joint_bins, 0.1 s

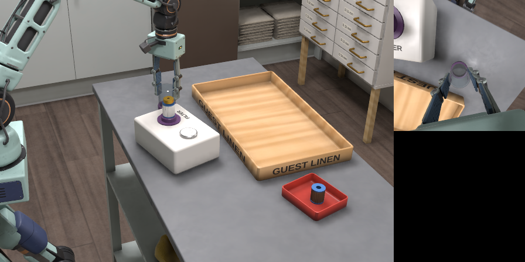R joints -32 38 -6 82 4 61 -20, 528 267 77, -1 -1 -100, -71 70 0, 51. Torso joints 335. Base. Camera 191 -1383 974, 21 82 -53, 97 -25 0

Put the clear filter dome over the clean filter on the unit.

131 124 132 124 124 136 110 77 128 128 128 128
